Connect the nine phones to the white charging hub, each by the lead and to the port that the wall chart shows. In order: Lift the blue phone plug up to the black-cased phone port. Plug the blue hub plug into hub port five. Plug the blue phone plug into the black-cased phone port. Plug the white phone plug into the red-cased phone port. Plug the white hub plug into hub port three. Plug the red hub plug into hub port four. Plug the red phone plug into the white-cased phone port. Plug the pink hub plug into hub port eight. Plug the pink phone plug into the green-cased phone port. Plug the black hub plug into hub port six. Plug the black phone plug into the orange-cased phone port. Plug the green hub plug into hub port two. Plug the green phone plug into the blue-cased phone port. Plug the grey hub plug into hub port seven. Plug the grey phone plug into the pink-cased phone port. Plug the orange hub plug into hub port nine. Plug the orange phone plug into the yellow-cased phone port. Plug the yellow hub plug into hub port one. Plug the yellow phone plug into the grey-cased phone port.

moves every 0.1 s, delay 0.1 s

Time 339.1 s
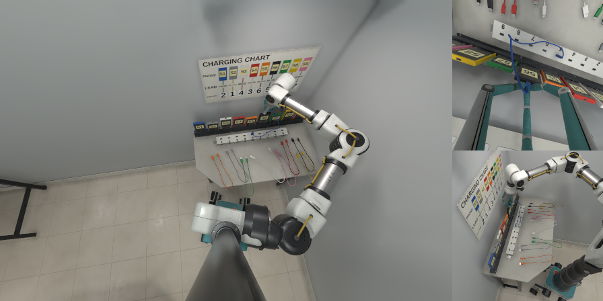C569 R564725404495598519400495502003t500489699i504508698m496500697e613645311

R498505499499502500500
R498505499499499500500e498500502
hold
R498505499
hold
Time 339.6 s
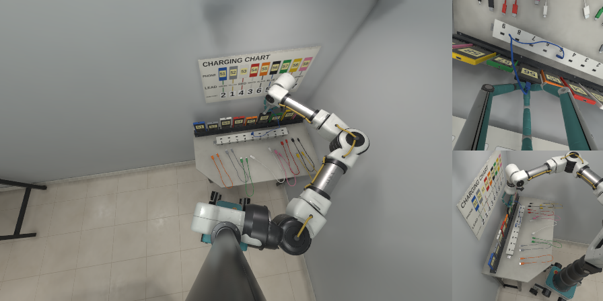C569 R564725404495598518400495501003t500489699i504508698m496500696e613644312

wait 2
R498505499500498500500
R498505499500497500500t500516494i489481493m512495495
R497505499499500500500
R497505499499504500500
R497506499499502500500
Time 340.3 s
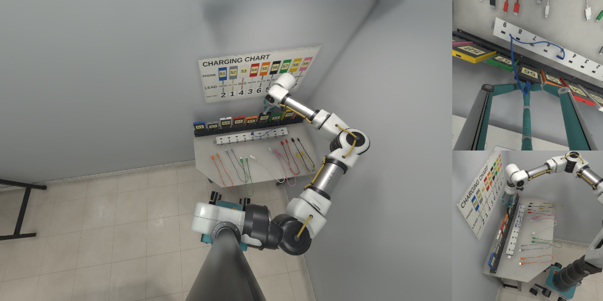C569 R564725404495598519400495498003t500489699i504508698m496500696e613644312

R498506499500498500500
R499506499500499500500
R499506498499503500500
R499506498499501500500
R499506498499497500500
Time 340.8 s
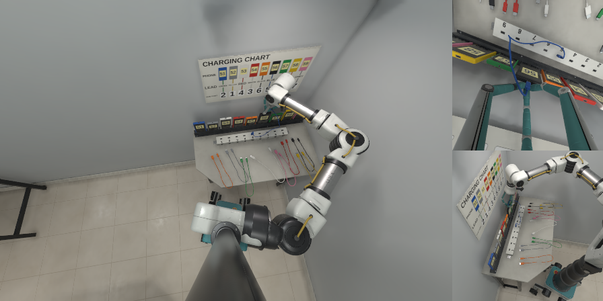C569 R564725405496598519400495501003t500489699i503508698m496499696e612645312

R498506497500498500500
R498506497499503500500
R498506497499502500500i490480493m513496496
R498506498499498500500
hold
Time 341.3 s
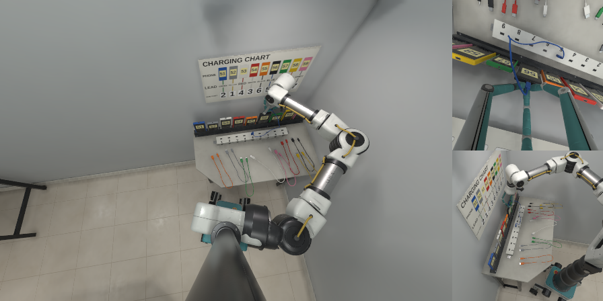C569 R564725404496598518400495502003t500489699i503508698m496499696e613645312

R498506499500499500500
R498506499499501500500
hold
hold
hold
